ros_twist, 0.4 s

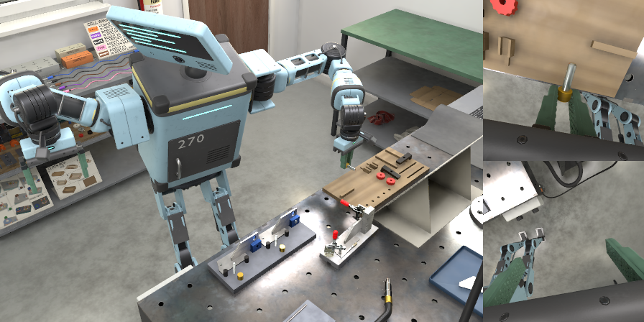R 337 -482 425, 0 0 -100, 0 -100 0, 110. L 285 474 83, 0 1 -100, 21 -98 0, 16. Base. Camera 1329 -505 1125, -71 37 -59, 48 88 -2

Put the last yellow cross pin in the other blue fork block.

right_twist: {linear: {x: 0.000, y: 0.000, z: 0.000}, angular: {x: 0.00, y: 0.00, z: 0.00}}
right_gripper: {position: 0.110}
left_twist: {linear: {x: 0.036, y: -0.228, z: 0.020}, angular: {x: 0.00, y: 0.00, z: 0.00}}
left_gripper: {position: 0.000}
cmd_vel: {linear: {x: 0.000, y: 0.000}, angular: {z: 0.000}}
